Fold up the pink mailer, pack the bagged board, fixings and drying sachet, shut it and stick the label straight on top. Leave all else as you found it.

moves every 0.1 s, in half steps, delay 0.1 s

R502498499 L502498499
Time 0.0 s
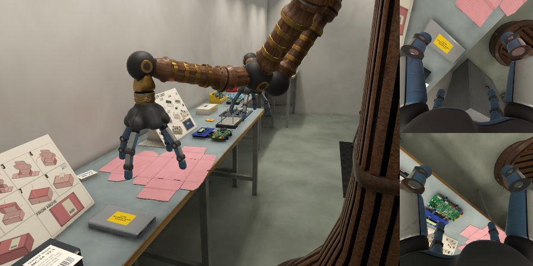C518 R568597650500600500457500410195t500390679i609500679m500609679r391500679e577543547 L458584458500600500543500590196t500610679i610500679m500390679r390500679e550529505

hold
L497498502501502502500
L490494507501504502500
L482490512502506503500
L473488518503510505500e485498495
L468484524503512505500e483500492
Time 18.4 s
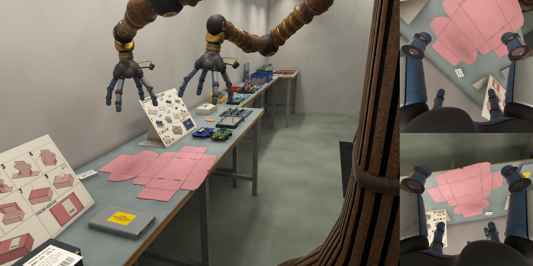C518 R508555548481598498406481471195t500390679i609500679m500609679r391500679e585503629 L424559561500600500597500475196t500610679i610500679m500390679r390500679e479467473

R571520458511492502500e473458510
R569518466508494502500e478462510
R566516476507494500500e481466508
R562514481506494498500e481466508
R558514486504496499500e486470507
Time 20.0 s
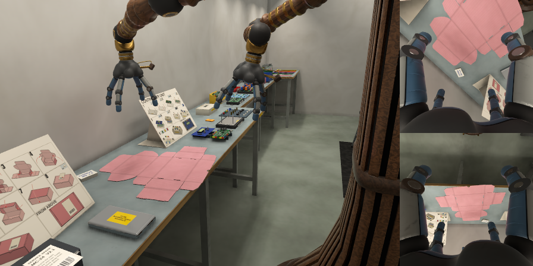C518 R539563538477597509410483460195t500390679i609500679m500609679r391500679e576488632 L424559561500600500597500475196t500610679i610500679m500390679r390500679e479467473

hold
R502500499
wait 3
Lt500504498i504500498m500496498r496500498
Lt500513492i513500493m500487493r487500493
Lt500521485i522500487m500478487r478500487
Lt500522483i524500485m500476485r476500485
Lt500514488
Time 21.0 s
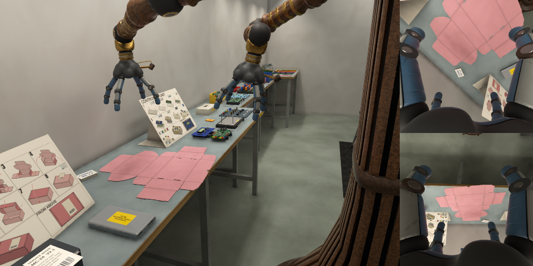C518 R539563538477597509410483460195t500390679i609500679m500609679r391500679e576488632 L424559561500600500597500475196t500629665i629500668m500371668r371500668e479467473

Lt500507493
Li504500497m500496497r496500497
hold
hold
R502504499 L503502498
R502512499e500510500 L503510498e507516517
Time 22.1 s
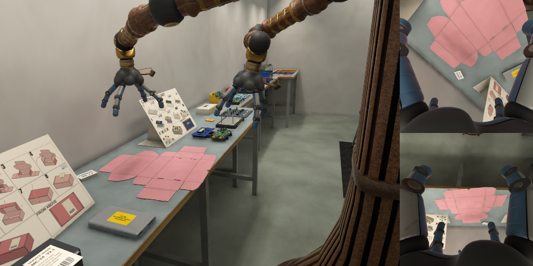C518 R539574538477597509410483460195t500390679i609500679m500609679r391500679e576497632 L424569561500600500597500475196t500637658i638500662m500362662r362500662e479476474

R502542499e503540501 L503540498e508546516
R503538498e501538502 L502536496e505542516
R503538498e501538502 L502538496e505542516
R503536498e500538500 L503536498e505544516
R503536498e500538500 L503536498e507544514
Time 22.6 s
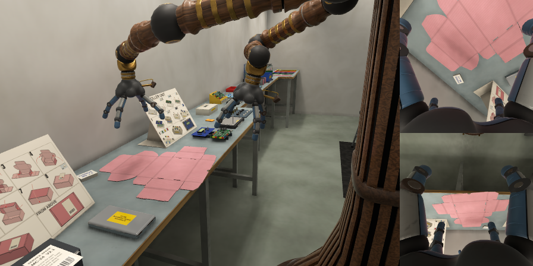C518 R539585538477597509410483460195t500390679i609500679m500609679r391500679e577508632 L424581561500600500597500475196t500637658i638500662m500362662r362500662e479488474

R501536497e500538500 L502536496e506542513
R501540497e501538502 L502538496e507544514
R502538499e501536502 L503536498e507544514
R502536499e501536502 L503534498e505542516
R502534499e501536502 L503534498e505540516
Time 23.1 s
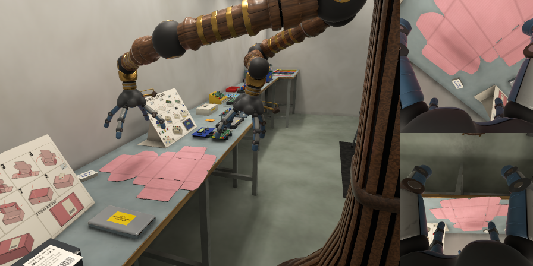C518 R539595538477597509410483460195t500390679i609500679m500609679r391500679e577517632 L424590561500600500597500475196t500637658i638500662m500362662r362500662e480496474

R503534498e500536500 L503534498e505540516
R503538498e500538500 L503536498e507542514
R502538499e500538500 L502534496e506542513
R502536499e501538502 L501536497e506542513
R502538499e501538502 L502538499e507546514
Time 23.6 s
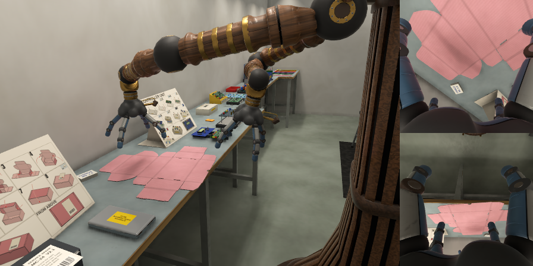C518 R539606538477597509410483460195t500390679i609500679m500609679r391500679e577530632 L423602560500600500597500475196t500637658i638500662m500362662r362500662e479509474

R501538497e500538500 L503538498e507546514
R501536497e500536500 L503534498e506540513
R502534499e501536502 L502532496e504538514
R502536499e501538502 L503536498e506542513
R502538499e501538502 L503536498e506544513
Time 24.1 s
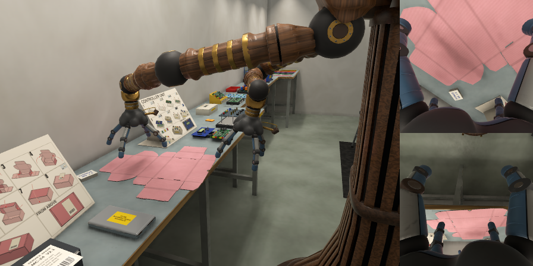C518 R539617538477597509410483460195t500390679i609500679m500609679r391500679e577540632 L424613560500600500597500475196t500637658i638500662m500362662r362500662e479520474

R502534499e498536501 L503532498e506540513
R502524499e497532502 L501524497e502536511
R502514499e498520501 L502514499e503524512
Le506512513
hold
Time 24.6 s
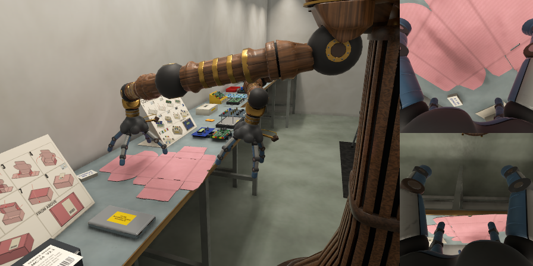C518 R539623538477597509410483460195t500390679i609500679m500609679r391500679e576547632 L423618561500600500597500475196t500637658i638500662m500362662r362500662e479526474

hold
R501502497
hold
L504504499
L514526510500502500500
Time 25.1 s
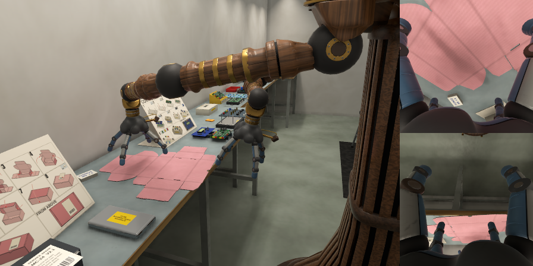C518 R539623538477597509410483460195t500390679i609500679m500609679r391500679e576547632 L424619561500600500597500475196t500637658i638500662m500362662r362500662e479527474

L523548523500504500500
L529560529
L527560530498504501500
L523556523
L518546517501502502500
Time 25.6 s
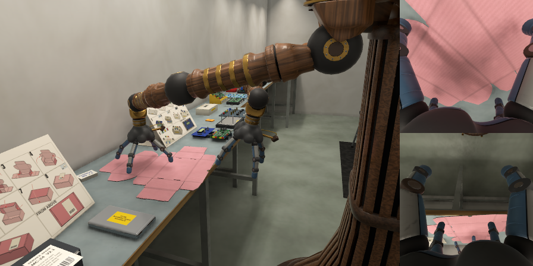C518 R539623538477597509410483460195t500390679i609500679m500609679r391500679e576547632 L430634568501600499596499471196t500637658i638500662m500362662r362500662e486536485

L511536505
L504524499
L502514496
hold
hold
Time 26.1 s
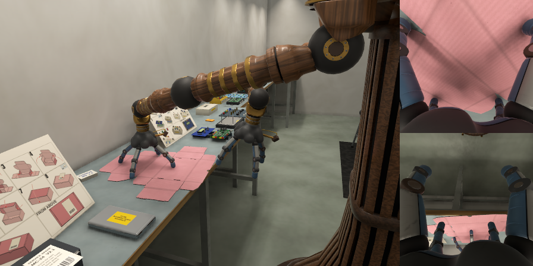C518 R539623537477597509410482460195t500390679i609500679m500609679r391500679e576547632 L431639570499600500596501471196t500637658i639500661m500362661r361500661e488538487

hold
L512512475499502498500t500500501r501499501e488502479
L520512453499506498500e471500445
R501498497 L522510442499506498500i498499501
L524508441499506498500i498500501
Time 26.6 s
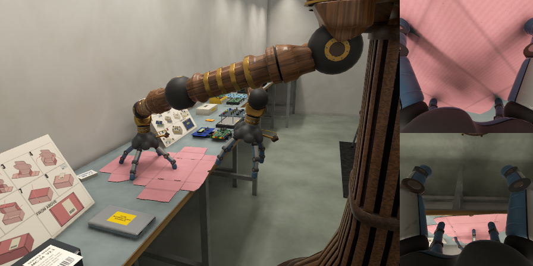C518 R539623538477597509410482460195t500390679i609500679m500609679r391500679e577547632 L433639564499600500595501468196t500639657i640499661m501360660r361499661e482537476

L525508440499508498500t500497503m499503502r502501501
L525508440499508498500i498501501
L524508441499508498500t500497503m499504502
L522510447499508498500t500497502i498502501
L515510464t500496502
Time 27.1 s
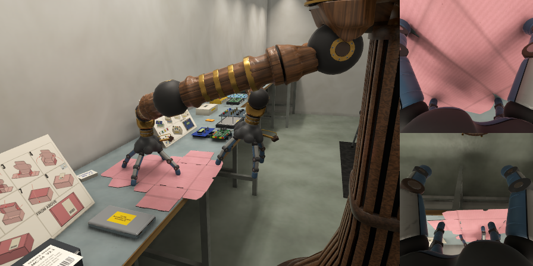C518 R539623538477597509410482460195t500390679i609500679m500609679r391500679e576547632 L439639550499600500593501463196t500638659i638499661m500361661r363500662e477538457

Li498502501m500504502r500501500
Li498502501
Li498503501m499504502
Lt500496503 B499500500
Lr499501500 B491497497
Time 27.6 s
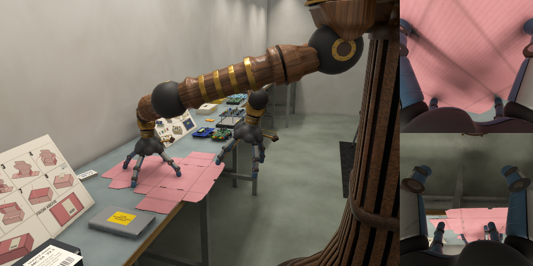C518 R539623538477597509410483460195t500390679i609500679m500609679r391500679e576547632 L439639549499600501593501462196t500638658i638499662m500361661r363500662e477538455

Lt500495503 B478492493
Lr500501500 B468488490
Li500504500 B467488490
Lt500495503m501504502 B477492493
Lt500496503
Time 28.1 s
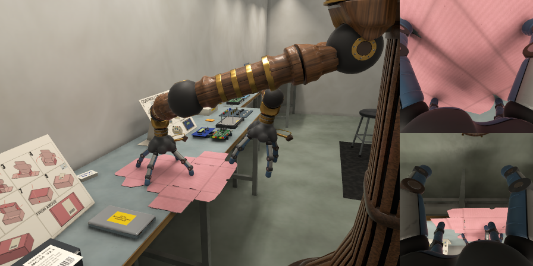C518 R557622538477597510409482463195t500390679i609500679m500609679r391500679e596547632 L458639552499600500591501459196t500635659i637501662m499364663r362501661e491538458

Li501502499
Lt500498502r500499500
Lm501499500
Li501498499m500497499
Lt500494504i502497499m500496498
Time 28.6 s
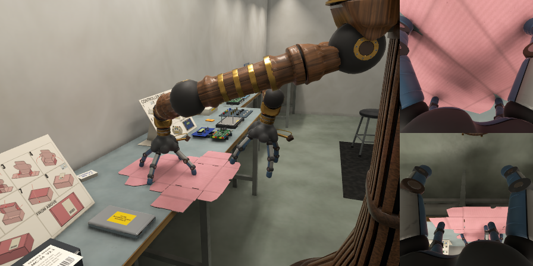C518 R555623539478597510409483463195t500390679i609500679m500609679r391500679e595547632 L457639553499600501591502459196t500638658i637503662m501365663r362500661e491537458

Li502497499
Li502497499m499498499
Lm499498499
Li500498500m499498499
R502512492503500505500 L499488498500500500500m499498499
R508540473508500516500 L497460499500498500500m499498499
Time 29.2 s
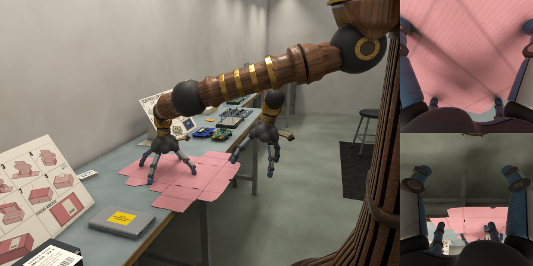C518 R555623539477597510409482463195t500390679i609500679m500609679r391500679e595548631 L457639552499600500591501459196t500636659i639500661m501362662r362500661e491537457

R513562458512500526500 L494446502500490500500t500499501i499500501
R514570452514500532500 L487460506500478500500t500503498m500501500
R507570452514500532500e464560431 L479480512499470498500e504492531
R496570457512500528500e465554429 L474494512499466498500t500503498e508498538
R485570462511500524500e475550433 L470500513500466500500e510502537
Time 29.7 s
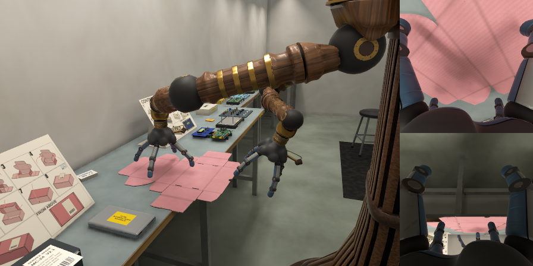C518 R556641528454586520415465460195t500390679i609500679m500609679r391500679e586565614 L452630554499600500597501477196t500635660i638500662m500363662r362500661e490533461

R479570464511500524500e480548434 L473502513500466500500m500498499
R477568465509500525500e483546434 L474498512500466500500
R477568465509498525500 L476498514501466502500
R482558469508498519500 L476498514501466502500
R492530484504500509500 L474500512500468500500
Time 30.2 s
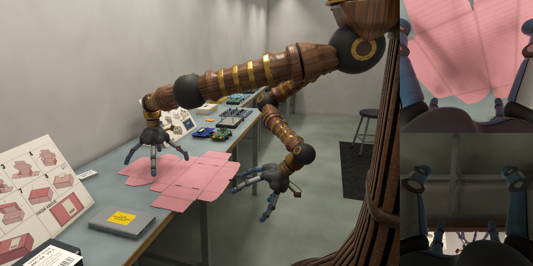C518 R549659519436571528425450456195t500390679i609500679m500609679r391500679e582578595 L444631558500600500599500510196t500636659i638500662m500361661r362500661e493534470

L474506512500468500500
L479518512499470503500
L485526510499478503500
R502500499 L493532504
L500532500
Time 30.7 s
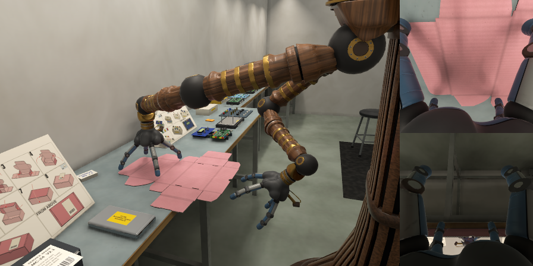C518 R548661518434570529426449456195t500390679i609500679m500609679r391500679e582579594 L438634561501600500594499535196t500636659i638500662m500361661r362500661e497537479

L503530498501500502500
L503522498
L505520497i499500500
Lm500501501r501501501
hold
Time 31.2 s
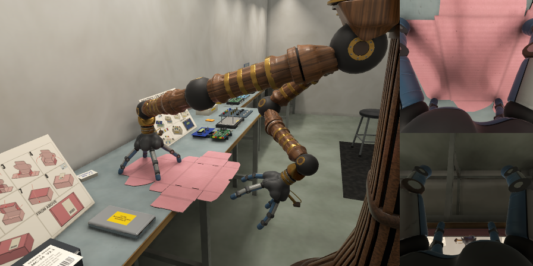C518 R548661518434570529426449455195t500390679i609500679m500609679r391500679e582579594 L438639562499600500593501536196t500637659i639500661m500361661r361499661e500539483

Lr502501501
Lm501502501
Lr503501502
R498500501 L505520497
Li499500501r503501502
Lm502501501
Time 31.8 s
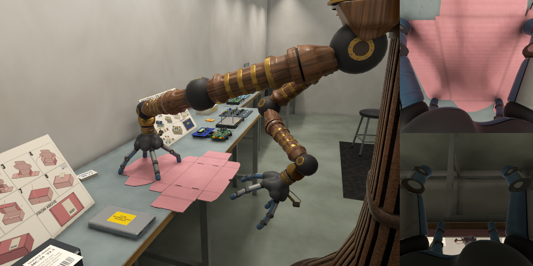C518 R548662518434570529426449455195t500390679i609500679m500609679r391500679e582579594 L437639562499600500593501536196t500637658i639500661m499362661r360500661e500539483

Lr504500502
Li498500501
R498498501 Lr504500502
R476498511 Lt500499501r504500502
R448498523e488474518 Lm501502501
R448474523e482464524
R465442516t500501500i499500500m500499500r501500500e484460527 Lt500498500i497499501
